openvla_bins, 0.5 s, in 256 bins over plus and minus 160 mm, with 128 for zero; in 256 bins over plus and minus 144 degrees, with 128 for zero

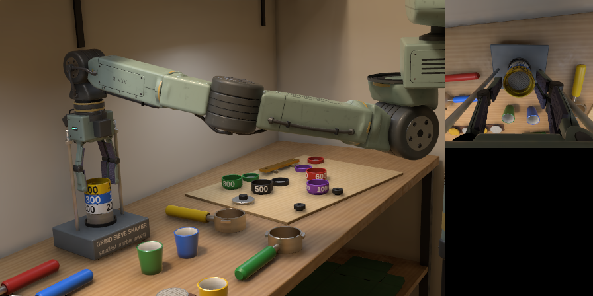R -273 69 1337, 4 97 23, 64 -20 75, 64. Base. Camera 509, -5 -97 -23

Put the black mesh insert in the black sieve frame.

155 126 105 128 128 128 134 128 128 128
